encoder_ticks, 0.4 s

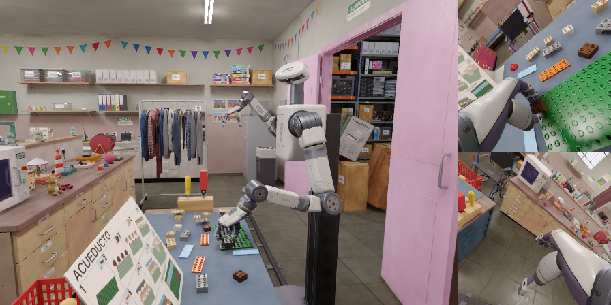R joints -44 73 89 122 92 -98 15, 339 -477 451, 0 0 -100, 100 0 0, 96, tips 15 -12 123, 21 106 124, 4 106 125, -13 107 122, -28 104 102. L joints -13 14 21 116 22 -71 -5, 422 386 43, 0 0 -100, -99 -12 0, 26, tips 15 -26 124, 24 -67 125, 6 -67 125, -10 -42 56, -22 -42 51. Torso joints 800. Base. Camera 491 1399 522, -7 -99 -13, -100 7 0
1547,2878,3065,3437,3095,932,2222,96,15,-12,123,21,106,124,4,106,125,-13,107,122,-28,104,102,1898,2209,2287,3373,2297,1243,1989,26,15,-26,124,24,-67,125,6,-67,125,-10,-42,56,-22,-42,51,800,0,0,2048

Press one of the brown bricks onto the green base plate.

1546,2881,3064,3437,3094,933,2224,96,15,-12,123,21,106,124,4,106,125,-13,107,122,-28,104,102,1897,2206,2284,3357,2295,1257,1984,10,18,-58,111,22,-49,119,6,-53,119,-10,-43,56,-22,-42,51,800,0,0,2048
